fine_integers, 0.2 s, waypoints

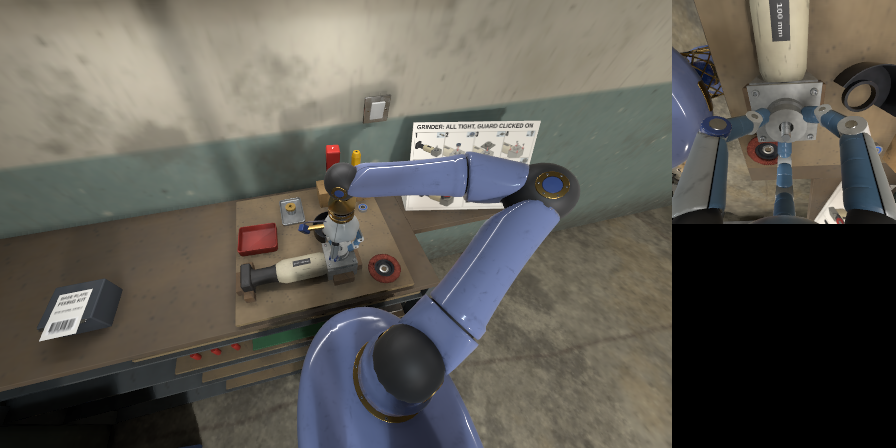R 376 28 108, 1 0 -100, 83 -55 0, 39, tips 0 -26 146, 26 15 146, -23 14 146. Base. Head -14 52. Camera 13 132 697, 60 -15 -78, -25 -97 0
37599,2756,10784,27685,14842,119,3875,0,-2554,14628,2590,1493,14646,-2258,1423,14645,0,0,0,-2502,9007

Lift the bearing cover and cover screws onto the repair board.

37596,2760,11052,27686,14843,124,2368,100,-1457,14228,708,481,13770,-727,725,14026,7,-13,0,-2520,8999
